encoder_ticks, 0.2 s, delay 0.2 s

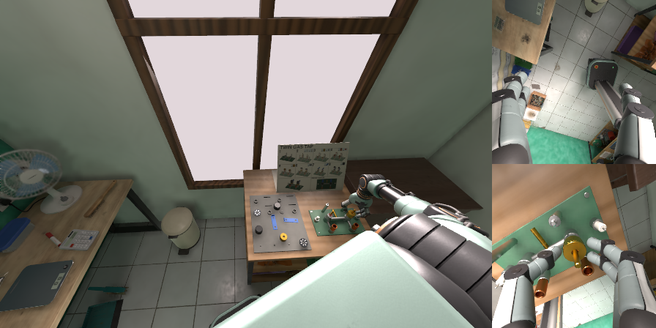R joints -13 59 55 65 -63 107, 255 -702 87, -8 -7 -99, -74 -67 10, 36, tips 0 -27 146, 12 27 147, -12 27 146. L joints 25 82 114 -87 115 -63, 389 452 521, 1 -1 -100, 0 -100 1, 126, tips 0 75 145, 12 -74 147, -12 -74 147. Torso joints 899. Base. Head -26 46. Camera 125 -36 862, 63 -30 -72, -43 -90 0
1898,2716,2676,2785,1326,3268,36,0,-27,146,12,27,147,-12,27,146,2327,2977,3347,1060,3353,1328,126,0,75,145,12,-74,147,-12,-74,147,899,0,0,2048,1755,2570

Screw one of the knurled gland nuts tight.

1778,2770,2763,2859,1428,2749,37,0,-28,146,12,27,147,-12,27,146,2328,2976,3347,1059,3354,1328,126,0,75,145,12,-74,147,-12,-74,147,899,0,0,2048,1756,2570
